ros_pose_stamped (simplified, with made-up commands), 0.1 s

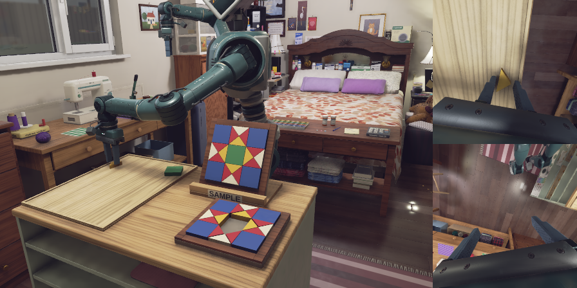R 343 -330 380, 0 0 -100, 0 100 0, 110. L 527 228 32, 0 1 -100, 75 -66 -1, 37. Base. Camera 181 1415 461, -3 -95 -31, -100 4 -3
right_pose: {position: {x: 0.3430, y: -0.3296, z: 0.3800}, orientation: {x: 0.000, y: -1.000, z: 0.000, w: 0.000}}
right_gripper: {position: 0.1100}
left_pose: {position: {x: 0.5266, y: 0.2276, z: 0.0318}, orientation: {x: -0.910, y: -0.414, z: 0.000, w: 0.004}}
left_gripper: {position: 0.0369}
base: {forward: 0.0000, left: 0.0000, turn_left: 0.000}

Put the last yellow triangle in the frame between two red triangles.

right_pose: {position: {x: 0.3431, y: -0.3298, z: 0.3803}, orientation: {x: 0.000, y: -1.000, z: 0.000, w: 0.000}}
left_pose: {position: {x: 0.5266, y: 0.2275, z: 0.0298}, orientation: {x: -0.908, y: -0.419, z: 0.000, w: 0.004}}
left_gripper: {position: 0.0219}
